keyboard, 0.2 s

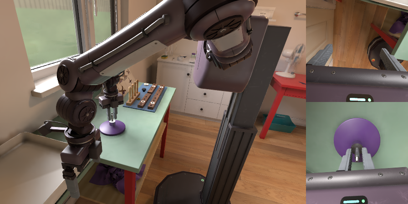R -179 496 780, 0 100 0, 81 0 59, 22. L -157 412 348, 0 100 0, 16 0 99, 110. Base. Camera 568, 3 45 89, 100 -7 0

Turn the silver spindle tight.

R> a1 x22
